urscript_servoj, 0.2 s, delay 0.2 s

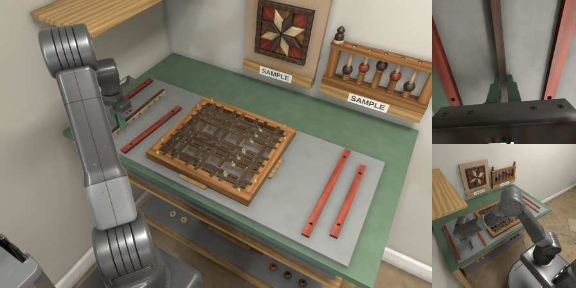R joints -53 47 74 0 59 52, 452 411 854, 0 0 -100, 1 -100 0, 11. Torso joints 395. Base. Camera -165 -384 1661, 61 39 -69, 53 -85 -1
servoj([-0.9231, 0.8150, 1.2951, -0.0007, 1.0290, 0.9138])
rq_move(230)
set_torso([0.395])
set_base([0.000, 0.000, 0.0000])

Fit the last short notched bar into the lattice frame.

servoj([-0.8431, 0.6641, 1.3965, 0.0004, 1.0782, 0.8337])
rq_move(255)
set_base([0.000, 0.000, 0.0001])
